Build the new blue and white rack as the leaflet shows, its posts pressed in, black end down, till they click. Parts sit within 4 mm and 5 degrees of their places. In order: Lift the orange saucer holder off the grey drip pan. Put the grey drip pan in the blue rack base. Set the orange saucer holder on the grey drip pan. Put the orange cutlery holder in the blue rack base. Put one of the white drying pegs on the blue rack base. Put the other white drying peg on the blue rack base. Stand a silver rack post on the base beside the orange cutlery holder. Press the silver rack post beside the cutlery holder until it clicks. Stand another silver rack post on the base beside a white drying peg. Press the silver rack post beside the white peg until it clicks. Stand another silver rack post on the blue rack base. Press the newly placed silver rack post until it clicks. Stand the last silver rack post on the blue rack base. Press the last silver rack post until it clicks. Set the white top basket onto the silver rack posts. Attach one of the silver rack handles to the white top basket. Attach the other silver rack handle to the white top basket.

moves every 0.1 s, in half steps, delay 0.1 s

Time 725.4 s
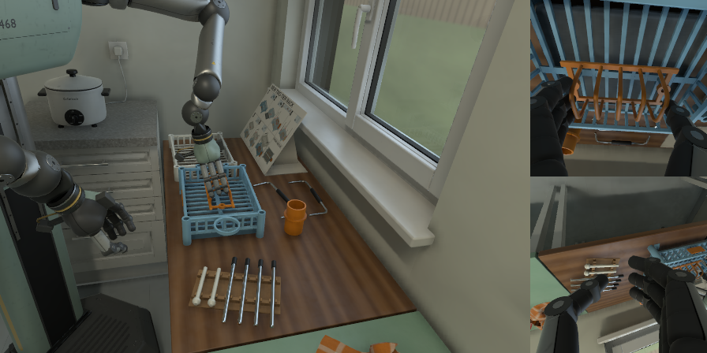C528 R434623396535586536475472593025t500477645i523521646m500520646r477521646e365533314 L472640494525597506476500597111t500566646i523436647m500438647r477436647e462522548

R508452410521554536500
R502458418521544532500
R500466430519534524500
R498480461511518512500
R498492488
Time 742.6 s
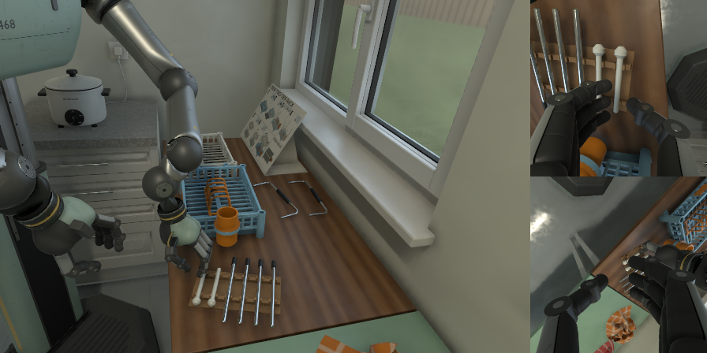C528 R435611372524588540529454584025t500477645i523521646m500520646r477521646e356521310 L470652410527596499404527505019t500519645i523483647m500482647r477483646e448564485

hold
L507520501
L516542501499502498500
L517544502
L513536502e498496488
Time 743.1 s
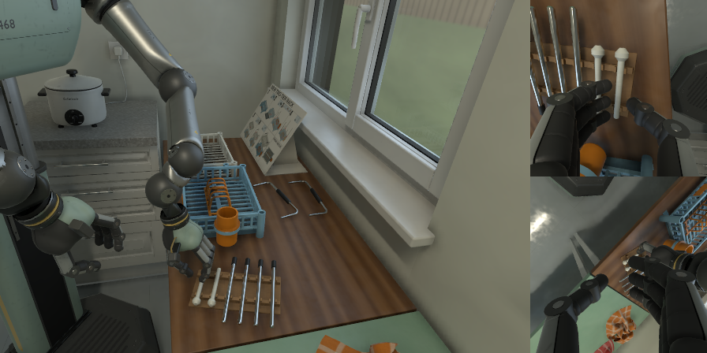C528 R435611372525588540529454584025t500477645i523521646m500520646r477521646e356521310 L472656409528596499404528505019t500519645i523483647m500482647r477483646e447564484

L508528503e497496486
L505518502e497498490
L501510502
hold
hold
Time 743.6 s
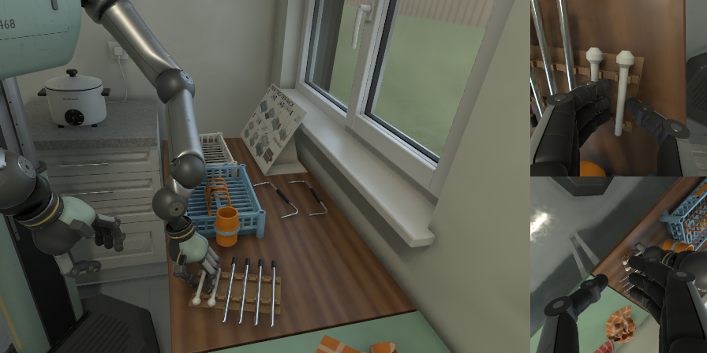C528 R435611372525588540529454584025t500477645i523521646m500520646r477521646e356521310 L474663409528596498404528505019t500519645i523483647m500482647r477483646e447564482

L497498504t500498500i500502500m500502500r500501500
Lt500495500i500505500m500505500r500504500
Lt500495500m500505500
Lt500495500i500505500m500506500r500504500
Lt500495500i500505500m500506500r500504500
Lt500499500i500505500m500506500r500504500
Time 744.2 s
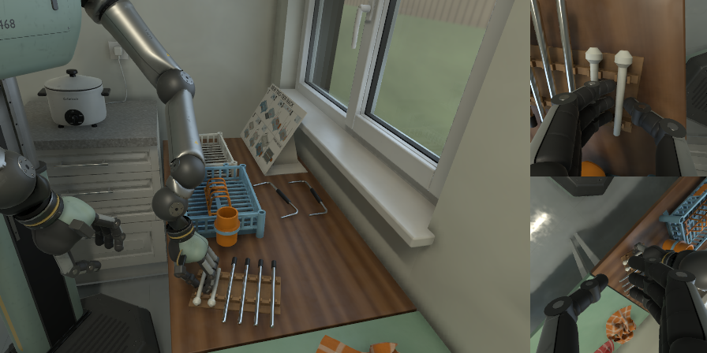C528 R435611372525588540529454584025t500477645i523521646m500520646r477521646e356521310 L474663409528596498404528505010t500515645i523487647m500487647r477486646e447564482

Li500501500m500503500r500504501
Li500500499m500500499r500504500
Lm500500499r500505500
Lt500496498i500503499m500504499r500501499
Lt500491496i500506498m500506498r500503498
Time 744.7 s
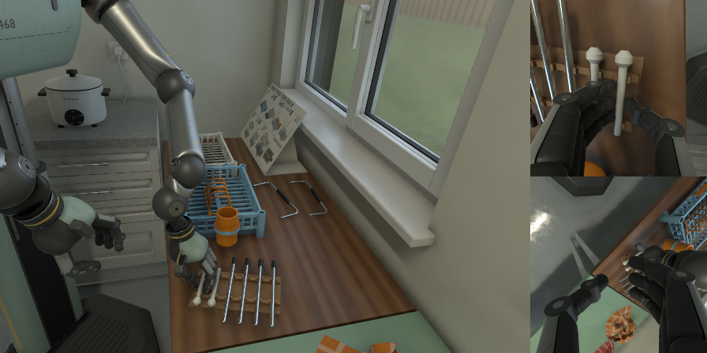C528 R435611372525588540529454584025t500477645i523521646m500520646r477521646e356521310 L474663409528596498404528505008t500515646i523488647m500489647r477490647e447564482

Lt500487495i500508498m500508498r500505498
Lt500487495m500508497r500506498
Lr500506498
hold
Lm500509497
hold
L499494503
L498472501
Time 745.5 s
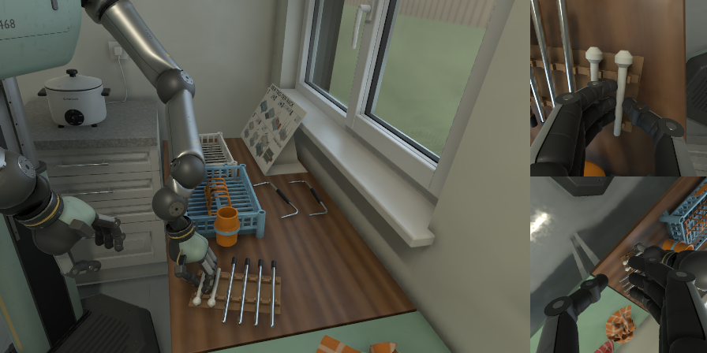C528 R435611372525588540529454584025t500477645i523521646m500520646r477521646e356521310 L474663409528596498404528505005t500513645i523490647m500491647r477490647e447564482

L496446502
L498428505497498499500t500492497i500504499m500507497r500505498
L502416508492496497500t500491497e521488527
L509406513486494498500t500490496i500505498e525486543
L518396522478492500500t500488495m500508496r500506497e526488563
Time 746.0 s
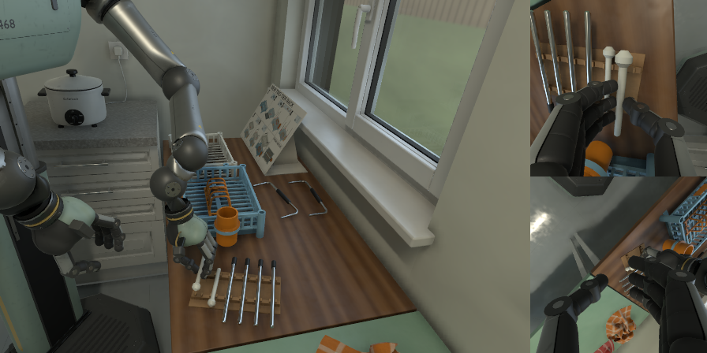C528 R435611372525588540529454584025t500477645i523521646m500520646r477521646e356521310 L474649410529596496404529503005t500514645i523490647m500491647r477491647e450563487

L528400533471490504500e525488584
L536404544465490507500
L543414557463488508500r500505498
L548426565460486510500
L549438576459484508500
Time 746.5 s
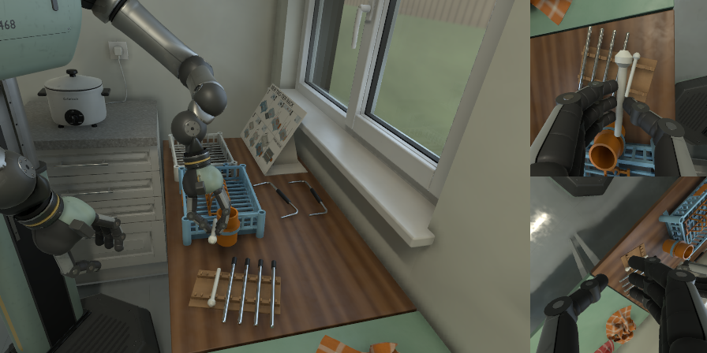C528 R435611372524588540529454584025t500477645i523521646m500520646r477521646e356522310 L482623418527592472404524487005t500514645i523490647m500491647r477491646e456560512

L550448587458482506500
L544460594460478505500e450480639
L539468601462478501500
L532476605467476497500
L525484609468474494500
